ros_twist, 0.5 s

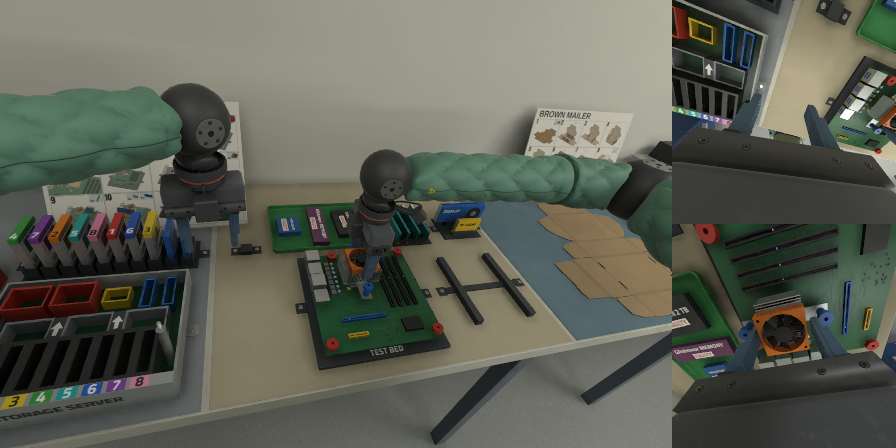R 647 13 891, 1 0 -100, -100 -1 -1, 70. L 632 303 984, 0 0 -100, 11 -99 0, 60. Base. Camera 208 247 1380, 72 -27 -64, -23 -96 14

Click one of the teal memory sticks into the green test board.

right_twist: {linear: {x: 0.085, y: -0.079, z: 0.077}, angular: {x: -0.01, y: 0.02, z: 0.77}}
right_gripper: {position: 0.070}
left_twist: {linear: {x: 0.000, y: 0.000, z: 0.000}, angular: {x: 0.00, y: 0.00, z: 0.00}}
left_gripper: {position: 0.060}
cmd_vel: {linear: {x: 0.000, y: 0.000}, angular: {z: 0.000}}
